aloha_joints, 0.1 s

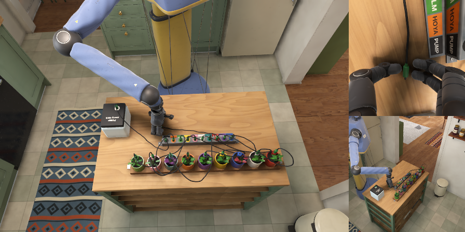R joints 53 69 -76 102 -72 -17 165, 605 -531 883, 0 0 -100, 70 -72 0, 23, tips 0 -24 159, 15 22 160, -15 22 160. Torso joints 909. Base. Camera 1198 -736 2071, -45 23 -87, 52 85 -4
[0.927, 1.205, -1.331, 1.787, -1.253, -0.296, 2.880, 0.15, 0.000, -0.024, 0.159, 0.015, 0.022, 0.160, -0.015, 0.022, 0.160, 0.909, 0.000, 0.000, 0.000]

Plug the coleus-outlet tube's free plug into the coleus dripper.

[0.927, 1.205, -1.331, 1.787, -1.252, -0.296, 2.880, 0.11, 0.000, -0.020, 0.159, 0.015, 0.018, 0.160, -0.015, 0.018, 0.160, 0.909, 0.000, 0.000, 0.000]
